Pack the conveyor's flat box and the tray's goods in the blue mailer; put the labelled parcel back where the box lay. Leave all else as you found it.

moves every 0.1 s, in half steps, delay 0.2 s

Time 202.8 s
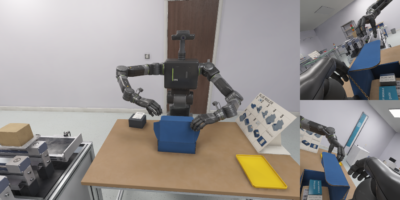C522 R504620487552585488568450446058t515510625i521584625m504583625r488584622l472586609e443572576 L565637470446584507581550532041t515482624i521426625m504427625r488431622l472429609e653617536

R522572479
R537554502
R532530525
R520512532
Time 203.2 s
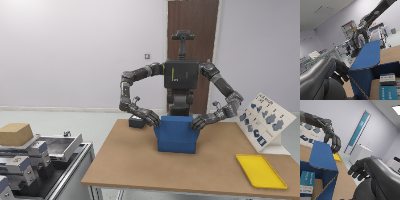C522 R504634475552585491570451447058t515510625i521584625m504583625r488584622l472586609e454583563 L565637470446584507581550532041t515482624i521426625m504427625r488431622l472429609e653617536

R510502522
hold
hold
hold
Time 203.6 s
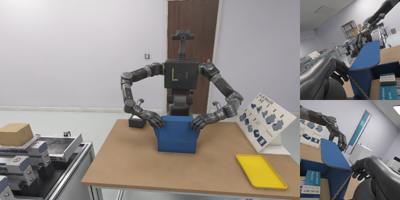C522 R508636479552585490569451447058t515510625i521584625m504583625r488584622l472586609e452583566 L565637470446584507581550532041t515482624i521426625m504427625r488431622l472429609e653617536

hold
R502498503
R504500502
hold
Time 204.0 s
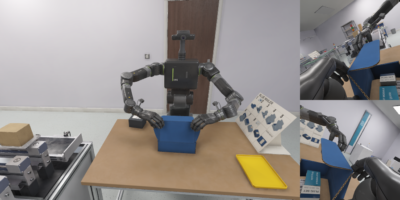C522 R508637479552585490570451447058t515510625i521584625m504583625r488584622l472586609e452583566 L565637470446584507581550532041t514482624i521426625m504427625r488431622l472429609e653617536

hold
R507498503506508491500 L504500510507488503500
R513500506515518483500 L505500518516476506500
R513500506523526483500 L501498516524470508500t501507500i500491500m500490500r500485500l500485500
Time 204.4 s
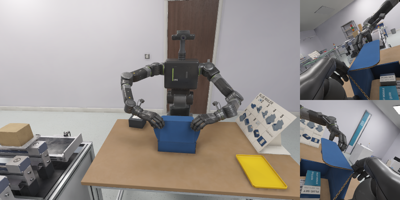C522 R509637479553585490569451446058t515510625i521584625m504583625r488584622l472586609e452583565 L565637470445583507580550533041t514482624i521426625m504427625r488431622l472429609e653617536

R512500504528532485500 L495498510530466510500t501501500i500497500m500496500r500491500l500492500
R512500504525534484500 L491502508528466511500t502506501i500493500m500493500r500490500l501490499
R510500505516528485500 L491502508520472509500t502505501m500496500r500495500
Rt502502500 L494500506509486504500
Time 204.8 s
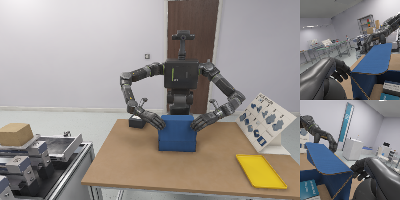C522 R512637480562578492546456423059t513509624i521584625m504583625r488584622l472586609e449583569 L565637473437577509564545563051t514487624i521421625m504420625r487420622l472418609e660619542

R502498503502502499500t503502500 Lt502503500
hold
Lt503500500
Rt503503500
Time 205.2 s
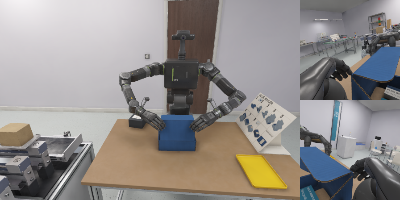C522 R513638480564576492540457419059t514509624i521584625m504583625r488584622l472586609e448584570 L564638474436576508559543568060t514492624i521417625m504417625r487416622l473415609e662618543

R500498504502504499500 L499498503501496502500
R502498503506510494500 L498498504505490504500t502499500
R507498503512520490500t503503500 L493498504514480508500t502498500
R510498501516524488500 L490500504519476507500
